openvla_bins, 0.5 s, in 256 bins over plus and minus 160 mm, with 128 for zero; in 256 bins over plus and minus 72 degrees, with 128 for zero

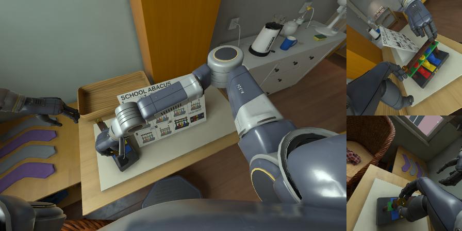R -227 141 502, -1 54 84, -99 10 -7, 19, tips 15 29 124, 25 62 125, 6 64 125, -10 43 56, -22 42 51. L -437 26 523, 0 53 85, -93 30 -19, 46, tips 16 -16 125, 24 -78 126, 6 -78 126, -10 -41 62, -22 -39 57. Base. Head -11 57. Camera 689, 0 -54 -84

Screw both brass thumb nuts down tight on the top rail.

128 128 128 128 128 128 10 128 128 128 128 128 128 128 128 128 128 128 128 128 128 128 106 133 119 127 126 125 123 128 128 128 128 128 128 128 128 128 128 128 131 129 128 130 128 128 128 128 128
